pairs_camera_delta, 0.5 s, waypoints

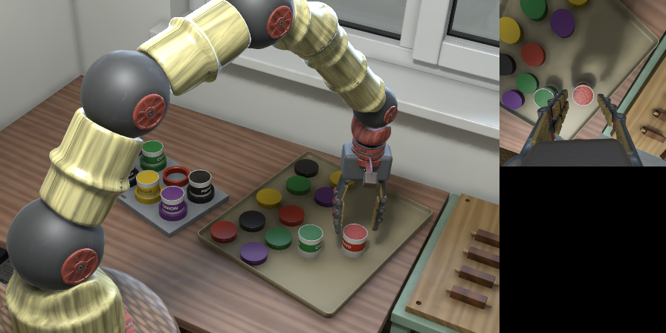R 221 111 1561, -3 80 59, 100 3 2, 63. Base. Camera 1117, 2 -80 -60

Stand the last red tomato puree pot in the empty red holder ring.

position x=+0 y=+24 z=+20 rotation rx=+0.0 ry=+0.3 rz=-0.3 | base forward=+0 left=+0 turn_left=+0.0
